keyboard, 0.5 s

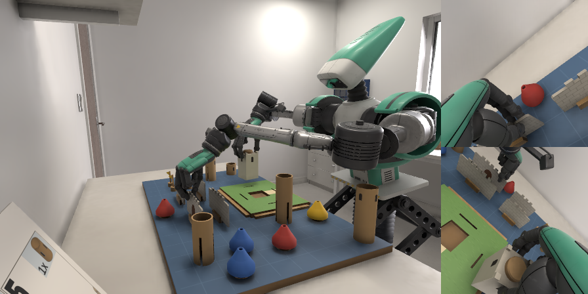R 98 202 968, 0 100 1, -87 0 -49, 52, tips 15 13 125, 24 80 126, 7 80 125, -10 40 59, -21 40 54. L -98 263 716, -7 100 -4, 93 8 36, 0, tips 15 -37 124, 24 -52 126, 6 -52 125, -10 -41 58, -21 -40 52. Base. Camera 347, 0 18 98, 100 3 0

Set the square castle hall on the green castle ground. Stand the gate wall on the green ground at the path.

R> d19 f1 s109 e7 x15 ring -1 1 -1 little 0 1 -2 L> ring -1 -1 0 little -1 -2 -2
